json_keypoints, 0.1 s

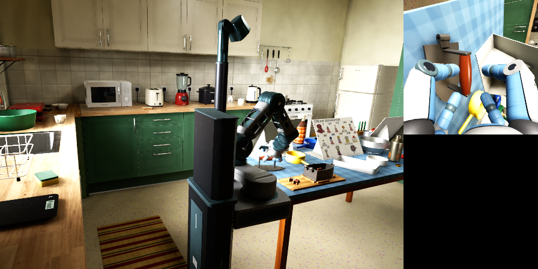R 432 450 107, 27 77 -57, 80 14 58, 62, tips 0 -41 157, 40 0 157, 0 40 157, -40 0 157. Base. Camera -586 -913 633, 37 90 -24, 93 -37 3
{"arm": {"points": [398.9, 357.0, 175.2, 398.8, 444.0, 82.9, 464.6, 455.7, 130.1], "thumb": [0.0, -40.5, 157.2], "index": [40.3, 0.0, 157.2], "middle": [0.0, 40.3, 157.4], "ring": [-40.1, 0.0, 157.5]}, "base": [0.0, 0.0, 0.000]}

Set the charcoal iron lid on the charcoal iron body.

{"arm": {"points": [402.5, 370.2, 154.1, 402.8, 457.0, 61.8, 468.2, 468.6, 108.9], "index": [40.4, 0.0, 157.1], "middle": [0.0, 40.3, 157.3], "ring": [-40.4, 0.0, 157.5]}}
